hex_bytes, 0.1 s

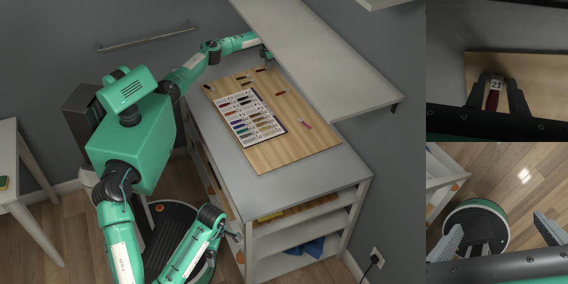R -80 1285 671, 1 100 -1, -29 -1 -96, 110. L 212 1362 1816, 1 100 0, 25 0 -97, 32. Base. Camera 1389, -5 73 68, 100 7 0

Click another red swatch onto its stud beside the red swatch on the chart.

800800800800800800000800800800800800800FF3800800800
